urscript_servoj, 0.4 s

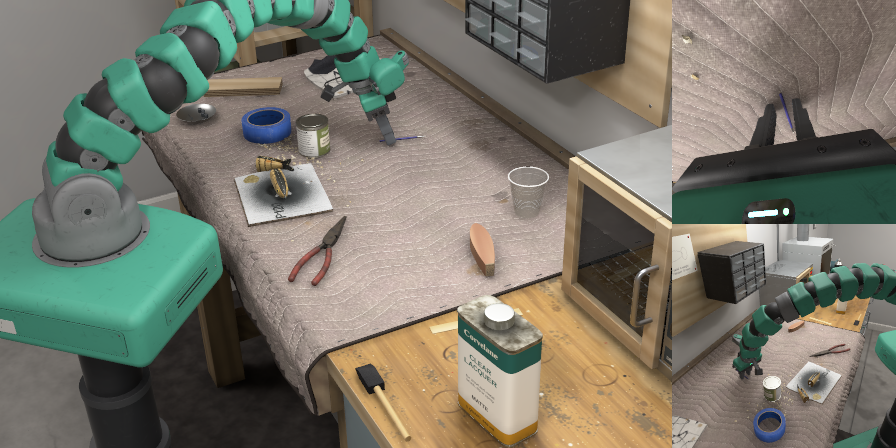R joints 49 23 -24 11 0 18 62, 700 -261 15, 14 -28 -95, 90 45 0, 24. Torso joints 423. Camera -1072 -898 980, 78 34 -53, 36 -93 -7
servoj([0.8471, 0.3971, -0.4165, 0.1869, 0.0064, 0.3097, 1.0769])
rq_move(200)
set_torso([0.423])

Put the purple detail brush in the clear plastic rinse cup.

servoj([0.8483, 0.3957, -0.4169, 0.1902, 0.0133, 0.3041, 1.0745])
rq_move(218)
